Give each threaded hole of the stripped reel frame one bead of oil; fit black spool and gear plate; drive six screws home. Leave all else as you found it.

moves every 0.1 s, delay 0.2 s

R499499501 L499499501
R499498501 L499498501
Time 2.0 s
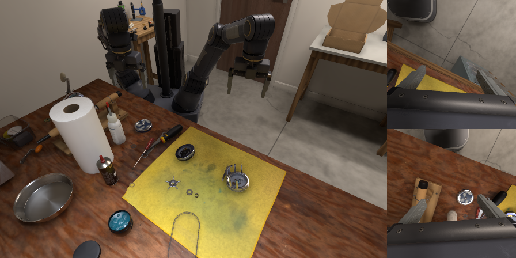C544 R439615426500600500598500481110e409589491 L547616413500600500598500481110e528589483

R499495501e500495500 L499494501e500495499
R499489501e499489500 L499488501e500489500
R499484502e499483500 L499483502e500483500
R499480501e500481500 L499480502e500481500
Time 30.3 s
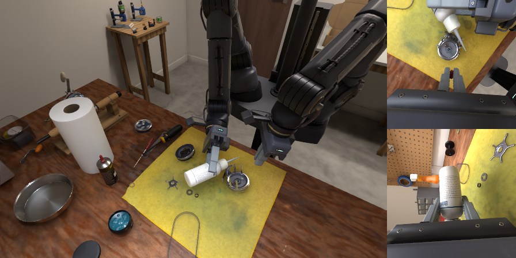C544 R511632336483529406482593532043e519543426 L545625344483598502512500599007e612532384

hold
hold
R501499501500500501500
R502496500498500504500
R504491498495499509500
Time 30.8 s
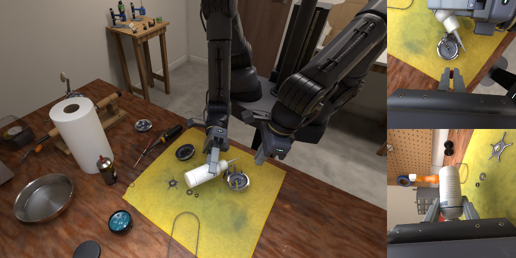C544 R511632336483529406482593532043e519544426 L545625344483598502512500599007e612532384

R505487496493499512500
R505486495493500513500
R505486495492500514500
R505486496492500514500
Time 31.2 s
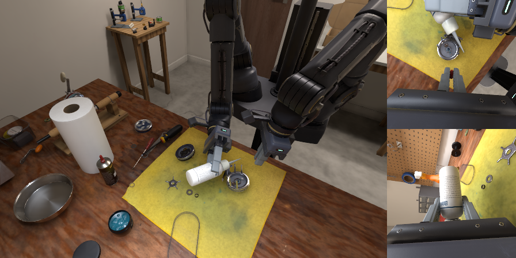C544 R512629335481521404471592526043e522545423 L545625344483598502512500599007e612532384

R505486496492501515500
R506486496493501514500
R505491499494501511500
R501500504
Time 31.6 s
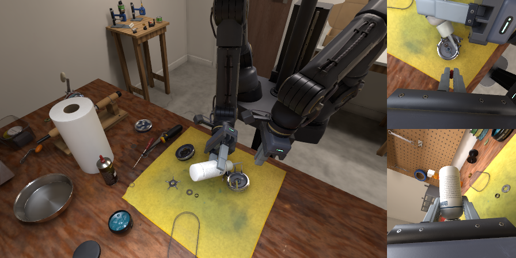C544 R514623333477506403452586517043e527546419 L545625344483598502512500599007e612532384

R499505507
R499504507
R500502505
hold
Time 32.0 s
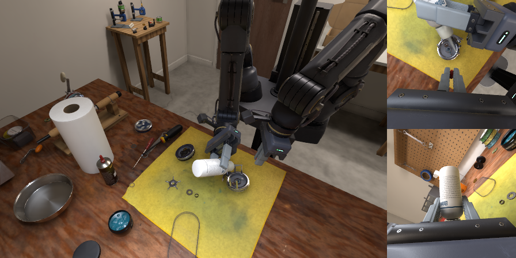C544 R515622334476499403444582513043e530549416 L545625344483598502512500599007e612532384

hold
R500499501
hold
R500498500
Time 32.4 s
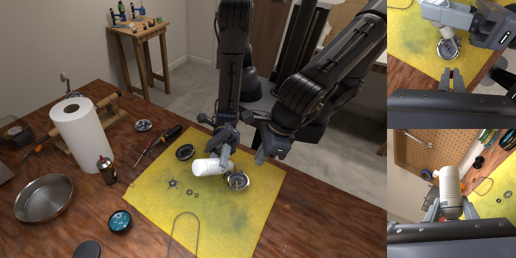C544 R515623335476499403444582513043e530549415 L545625344483598502512500599007e612532384

R501497498
R502497499
R501500503
hold
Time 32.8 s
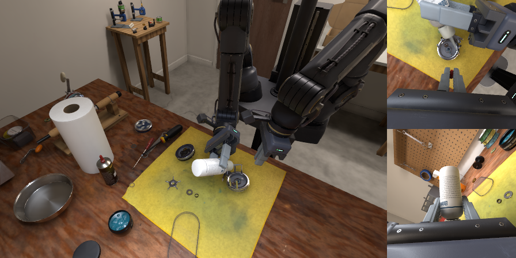C544 R515623334476499403444582513043e530549416 L545625344483598502512500599007e612532384

R500501503
hold
hold
hold
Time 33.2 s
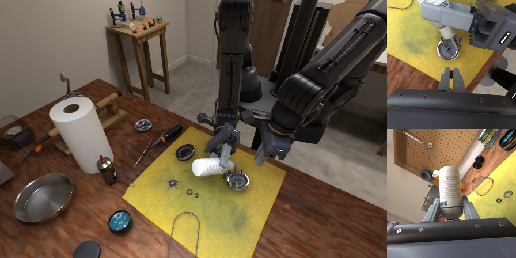C544 R515623335476499403444582513043e530549415 L545625344483598502512500599007e612532384

hold
hold
hold
hold
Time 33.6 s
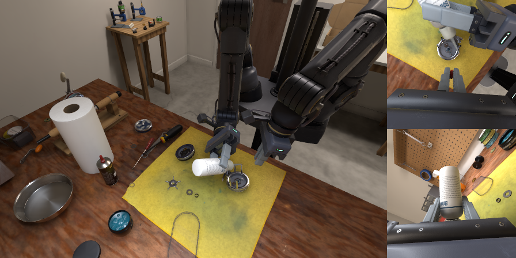C544 R515623335476499403444582513043e530549415 L545625344483598502512500599007e612532384

hold
hold
hold
hold
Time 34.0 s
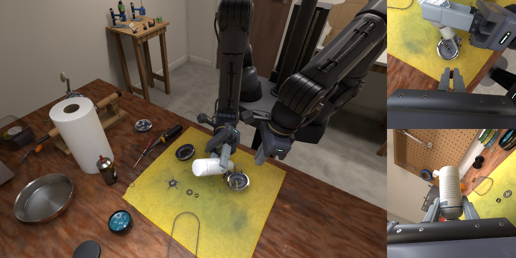C544 R515623335476499403444582513043e530549415 L545625344483598502512500599007e612532384

hold
hold
hold
hold
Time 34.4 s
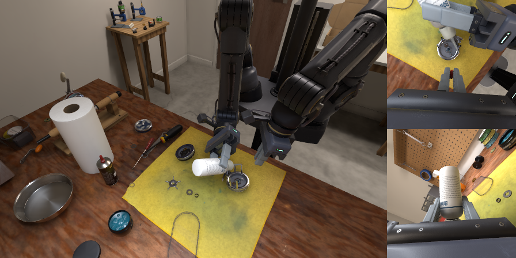C544 R515623335476499403444582513043e530549415 L545625344483598502512500599007e612532384

hold
hold
hold
R491499501
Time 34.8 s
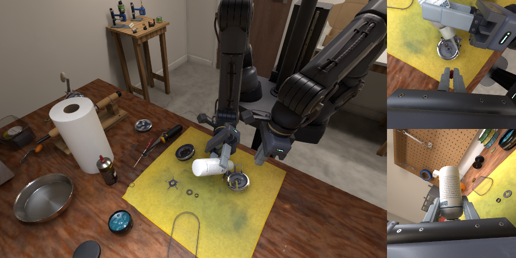C544 R515623335476499403444582513043e530549415 L545625344483598502512500599007e612532384

R483500502e487502502
R486501504
R495501505
R500501504
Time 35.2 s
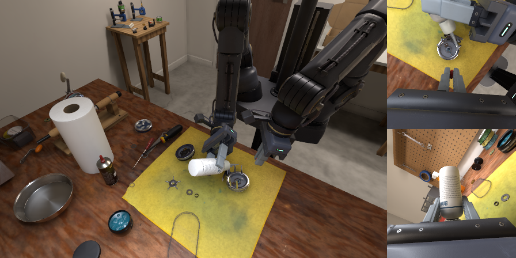C544 R511623335476499403444582513043e527549416 L545625344483598502512500599007e612531384

hold
hold
hold
hold
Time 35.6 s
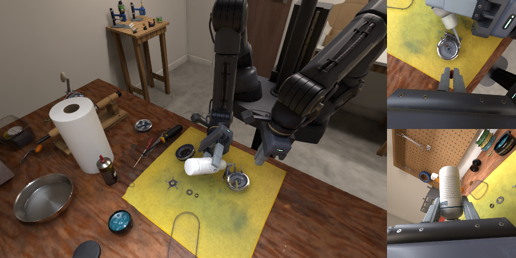C544 R510624336476499403444582513043e526550416 L545625344483598502512500599007e612531384

hold
hold
hold
hold
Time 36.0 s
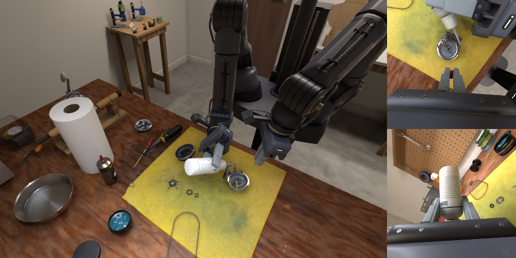C544 R510624336476499403444582513043e526550416 L545625344483598502512500599007e612531384

hold
hold
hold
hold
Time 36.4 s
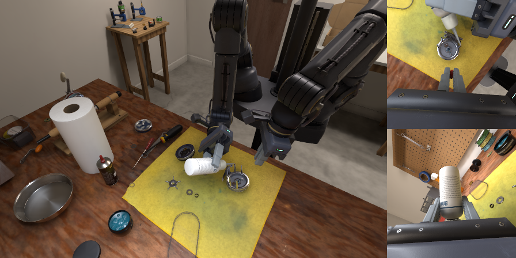C544 R510624336476499403444582513043e526550416 L545625344483598502512500599007e612531384

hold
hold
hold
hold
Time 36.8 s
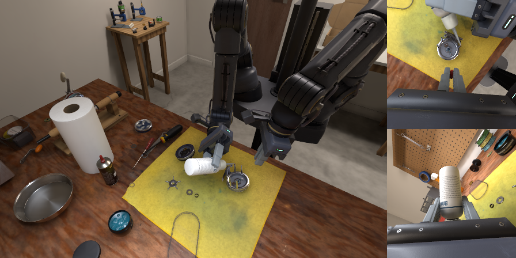C544 R510624336476499403444582513043e526550416 L545625344483598502512500599007e612531384

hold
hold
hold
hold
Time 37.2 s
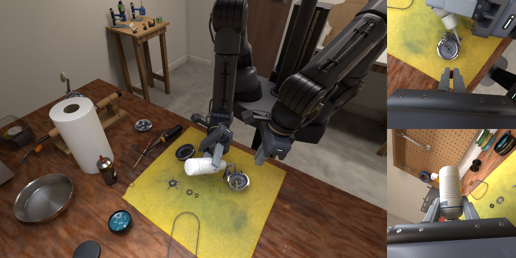C544 R510624336476499403444582513043e526550416 L545625344483598502512500599007e612531384

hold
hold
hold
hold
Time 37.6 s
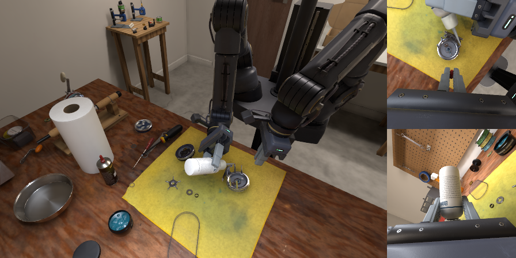C544 R510624336476499403444582513043e526550416 L545625344483598502512500599007e612531384

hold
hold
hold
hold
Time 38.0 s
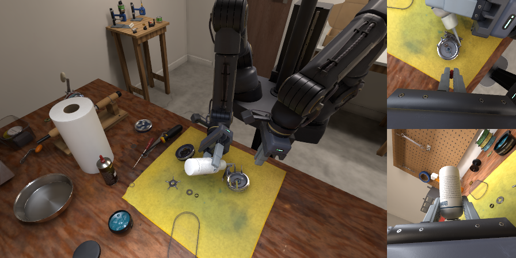C544 R510624336476499403444582513043e526550416 L545625344483598502512500599007e612531384

R495498498
R491497495
R493499498
R498501502
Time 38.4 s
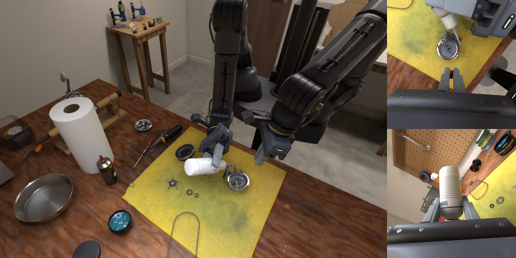C544 R509624335476499403444582513043e526550416 L545625344483598502512500599007e612531384

R500501504
hold
R500499501
hold
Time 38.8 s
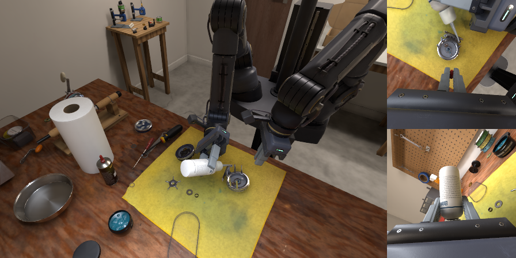C544 R507624335476499403444582513043e525550416 L545625344483598502512500599007e612531384

hold
hold
hold
hold
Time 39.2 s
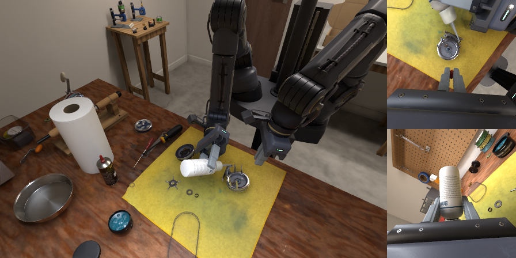C544 R507624335476499403444582513043e525550416 L545625344483598502512500599007e612531384

hold
hold
hold
hold
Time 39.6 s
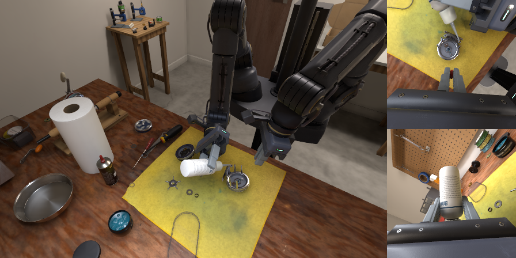C544 R507624335476499403444582513043e525550416 L545625344483598502512500599007e612531384

hold
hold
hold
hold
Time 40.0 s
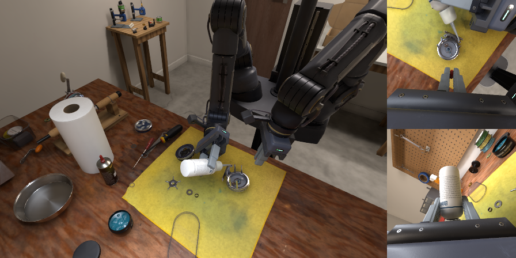C544 R507624335476499403444582513043e525550416 L545625344483598502512500599007e612531384

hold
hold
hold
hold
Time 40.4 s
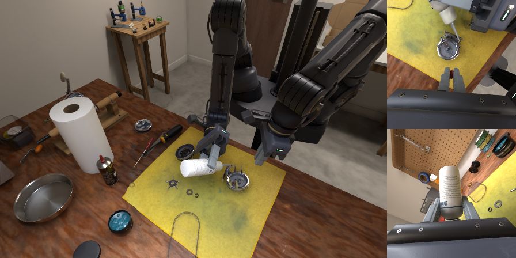C544 R507624335476499403444582513043e525550416 L545625344483598502512500599007e612531384

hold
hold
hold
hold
